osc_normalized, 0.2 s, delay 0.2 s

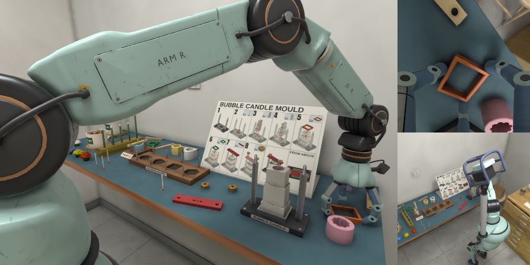R 463 -427 815, 0 0 -100, -100 -9 0, 70, tips 0 -36 147, 38 22 147, -43 25 146. Base. Camera -156 -291 1174, 87 41 -26, 42 -91 -2

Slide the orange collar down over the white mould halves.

[0.000, 0.000, 0.000, 0.000, 0.000, 0.000, 0.29, 0.000, 0.084, -0.025, -0.081, -0.044, -0.031, 0.116, -0.060, -0.019, 0.000, 0.000, 0.000]
